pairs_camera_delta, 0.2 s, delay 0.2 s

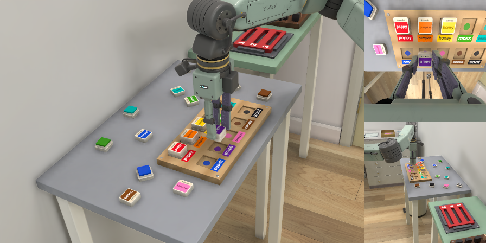R 73 9 934, 8 81 58, 50 -53 68, 32. Camera 624, -8 -81 -57

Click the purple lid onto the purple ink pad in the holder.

position x=+2 y=+7 z=+4 rotation rx=+0.0 ry=+0.1 rz=+0.0 grip=-9
